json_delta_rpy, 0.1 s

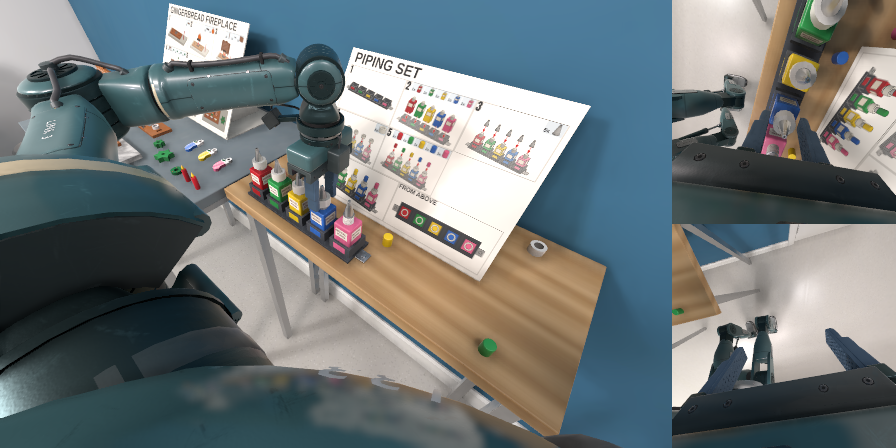R 287 -326 242, 0 0 -100, 0 -100 0, 110. L 375 342 93, 0 2 -100, 100 10 0, 39. Base. Camera 90 54 438, 52 47 -72, 67 -75 0

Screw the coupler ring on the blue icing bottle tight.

{"left": {"position": {"x": -0.4, "y": -0.3, "z": -0.3}, "rotation": {"roll": 0.1, "pitch": 0.0, "yaw": 9.7}}}
